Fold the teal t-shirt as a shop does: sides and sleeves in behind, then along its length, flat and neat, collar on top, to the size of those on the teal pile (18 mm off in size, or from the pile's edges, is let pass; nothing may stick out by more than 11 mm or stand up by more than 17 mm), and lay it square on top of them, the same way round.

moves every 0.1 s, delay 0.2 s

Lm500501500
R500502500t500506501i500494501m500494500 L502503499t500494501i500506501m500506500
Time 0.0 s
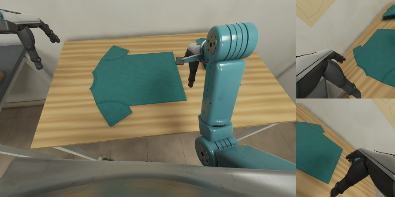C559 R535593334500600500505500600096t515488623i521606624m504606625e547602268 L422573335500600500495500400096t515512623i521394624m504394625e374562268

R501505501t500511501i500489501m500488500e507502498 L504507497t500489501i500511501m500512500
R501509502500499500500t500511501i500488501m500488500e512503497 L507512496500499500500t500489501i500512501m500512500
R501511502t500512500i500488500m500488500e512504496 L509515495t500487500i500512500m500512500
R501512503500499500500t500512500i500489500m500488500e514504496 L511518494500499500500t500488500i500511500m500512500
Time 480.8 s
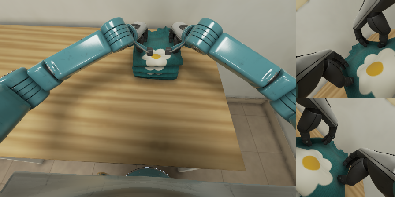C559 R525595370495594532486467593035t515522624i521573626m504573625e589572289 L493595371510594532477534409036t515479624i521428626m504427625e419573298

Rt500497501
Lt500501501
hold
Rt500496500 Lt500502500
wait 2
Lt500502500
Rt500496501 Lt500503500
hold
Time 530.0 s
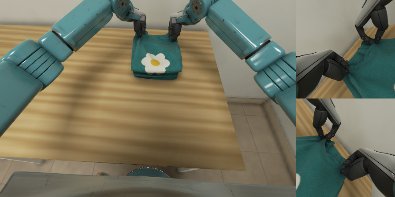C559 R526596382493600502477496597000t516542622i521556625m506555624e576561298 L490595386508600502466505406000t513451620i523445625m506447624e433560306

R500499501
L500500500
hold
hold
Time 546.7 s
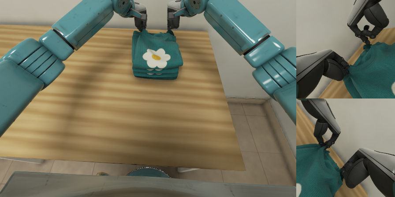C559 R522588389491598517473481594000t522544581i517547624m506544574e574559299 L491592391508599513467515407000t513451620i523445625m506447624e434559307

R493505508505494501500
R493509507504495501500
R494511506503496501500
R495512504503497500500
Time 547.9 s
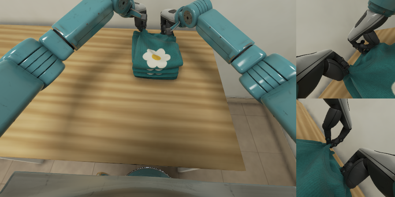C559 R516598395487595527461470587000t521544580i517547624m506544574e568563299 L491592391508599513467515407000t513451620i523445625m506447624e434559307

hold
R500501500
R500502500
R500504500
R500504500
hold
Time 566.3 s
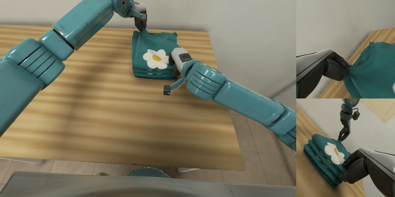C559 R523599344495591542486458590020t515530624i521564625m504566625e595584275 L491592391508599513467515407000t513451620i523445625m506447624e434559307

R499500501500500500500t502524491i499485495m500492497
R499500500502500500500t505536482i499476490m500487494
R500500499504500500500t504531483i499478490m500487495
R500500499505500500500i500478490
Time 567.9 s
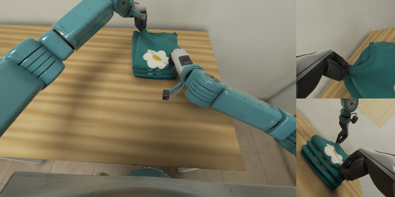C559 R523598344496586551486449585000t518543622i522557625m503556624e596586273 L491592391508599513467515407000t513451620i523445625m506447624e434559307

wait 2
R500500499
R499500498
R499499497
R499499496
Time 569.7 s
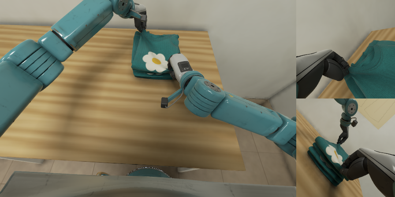C559 R521598337496586551486449585000t518543622i522558625m504556624e596587271 L491592390509599513467515407000t513451620i523445625m506447624e433560306

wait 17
Rt503532481
R500501499t501524488i498480491m501491496
R500502499t499506498i499492497m500498499
R500502499t498490502i500503500m500506501
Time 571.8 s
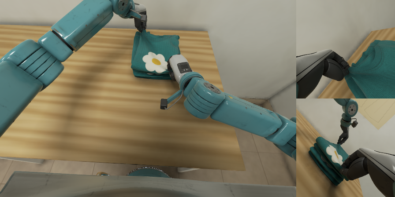C559 R521598337496586551486449585000t518543622i522558625m504556624e595588271 L491592390508599512467515407000t513451620i523445625m506447624e433560306

R500502499t498491502i501502500m500504501
Rt497485501i501508500m500509500
R500500499i501508500m500507500
Rt499494500i500505500m500505500
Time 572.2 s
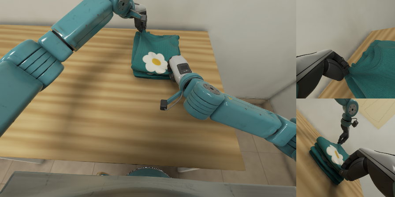C559 R521599336496586551486449585008t516537624i521559625m504560625e595588271 L491592390508599513467515407000t513451620i523445625m506447624e433560306

Rt500499500
Rm500499500
Rt500498500i500503500m500502500
hold
R501500499
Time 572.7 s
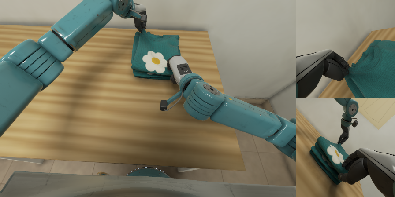C559 R521599336496586551486449585023t515528624i521566625m504566625e595588271 L491592390508599513467515407000t513451620i523445625m506447624e433560306

hold
R500500500t500498500i500502500m500503500
R500499500
R500497499t500499500i500501500m500501500
R500496496
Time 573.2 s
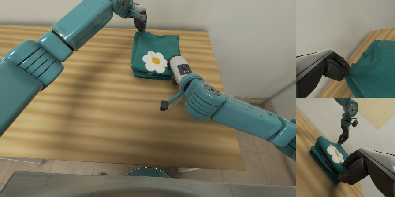C559 R521599336496586551486449585029t515525624i521569625m504569625e596588270 L491592390508599513467515407000t513451620i523445625m506447624e433560306

R499496492i500499500
R499494491
R499492493499500500500
R500486496497499500500
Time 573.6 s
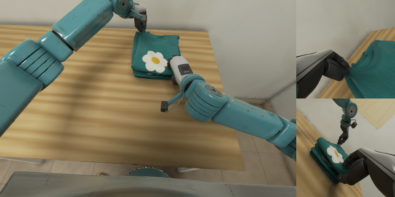C559 R521597334496586551486449585031t515524624i521570625m504570625e596588270 L491592390508599513467515407000t513451620i523445625m506447624e433560306

R500481497495499501500e499490513
R500480498494499501500
R500482500494499500500
R500488503495499500500
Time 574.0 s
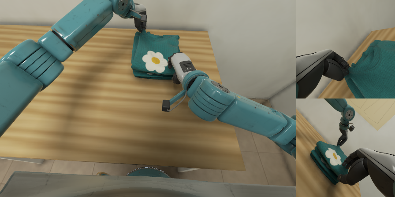C559 R521592331495588548485452586030t515524624i521569625m504570625e595586273 L491592390508599513467515407000t513451620i523445625m506447624e433560306

R500493507495499500500
R501496514495499500500
R501497519495498500500 L500500500
R501498525496498500500
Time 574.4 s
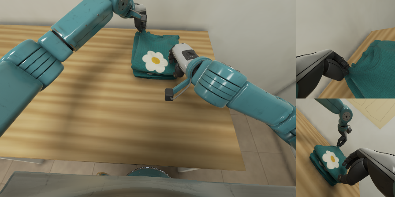C559 R521586332494591540484459590030t515524624i521569625m504570625e594583278 L491592390508599513467515407000t513451620i523445625m506447624e433560306

R502498530496499500500
R502498534495499500500
R501498536495499500500e495486513
R502499536495498500500e494486513
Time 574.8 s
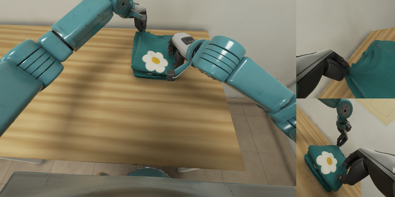C559 R521585343493594534482466592030t515524624i521569625m504570625e592579282 L491592390508599513467515407000t513451620i523445625m506447624e433560306

R502499535496498500500e492488513
R502499532496499501500
R502499529496499501500
R501501526496499500500
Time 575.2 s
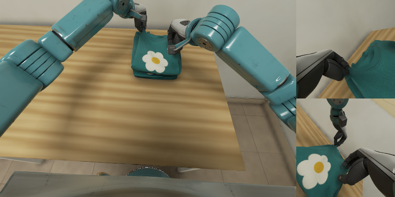C559 R522585358493596526479473594030t515524624i521569625m504570625e589573288 L491592390508599513467515407000t513451620i523445625m506447624e433560306

R501502524497499500500
R501502523497500500500
R502503521497500500500
R501503519498500500500
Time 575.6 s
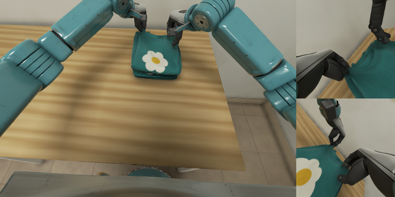C559 R522585369492598520478479595030t515524624i521569625m504570625e584569292 L491592390508599513467515407000t513451620i523445625m506447624e433560306

R501503518498500500500
R501503516498499500500
R501503514
R501502512499500500500
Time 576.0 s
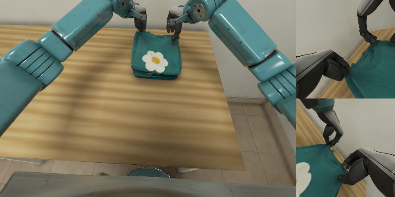C559 R523586376492598516478483596030t515524624i521569625m504570625e579566295 L491592390508599513467515407000t513451620i523445625m506447624e433560306

R501502509
R500501505499500500500
hold
R500500500
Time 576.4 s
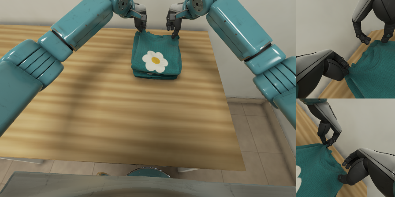C559 R523588383492599513477485596030t515524624i521569625m504570625e576564297 L491592390508599513467515407000t513451620i523445625m506447624e433560306

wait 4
Rt501500500i500501500
Rt518508500i501515501m500506502
Rt542527491i502540496m500529504
Rt551547475i504557485m500554498
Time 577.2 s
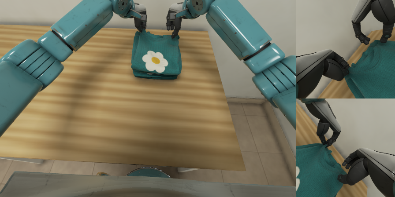C559 R523588383492599512477486596031t515524624i521570625m504570625e575563298 L491592390508599513467515407000t513451620i523445625m506447624e433560306

Rt535560460i504552478m500566484
Rt504558456i503535478m501555474
Rt487540469i502518485
Rt492516486
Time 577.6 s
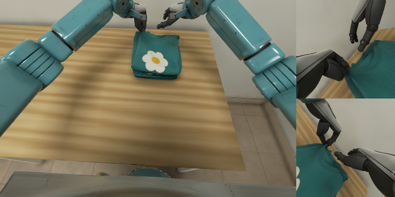C559 R523588383492599512477486596040t571575596i525629610m504631621e576563298 L491592390508599513467515407000t513451620i523445625m506447624e433560306

Rt494502500i496491509m500494505
Rt496485510i491459525m499452521
Rt487471514i490426527m500408504
Rt476458508i495421514m502406466
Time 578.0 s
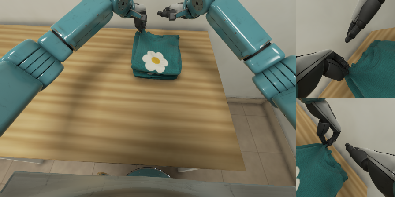C559 R523588383492599512477486596028t560601575i526639602m505650606e576563298 L491592390508599513467515407000t513451620i523445625m506447624e433560306

Rt468455496i499447502m502440453
Ri501477497
Rt485483494i500495499
Rt493494499i500496499m500499494
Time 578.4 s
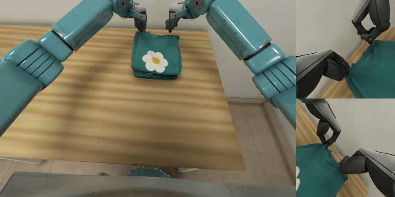C559 R523588383492599512477486596000t532556585i517554626m506545584e576563298 L491592390508599513467515407000t513451620i523445625m506447624e433560306

Rt497498499i500496499
Ri501496499
R498500500501499500500
R496500500
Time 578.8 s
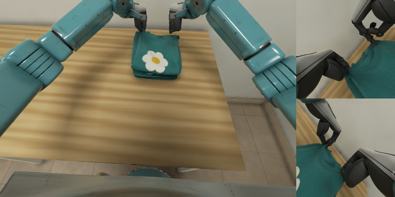C559 R523588383492599512477486596000t522545582i517551625m506544576e576563298 L491592390508599513467515407000t513451620i523445625m506447624e433560306

R494501499502498500500
R493501498503497500500
R492501498503496500500
R491501499503496500500
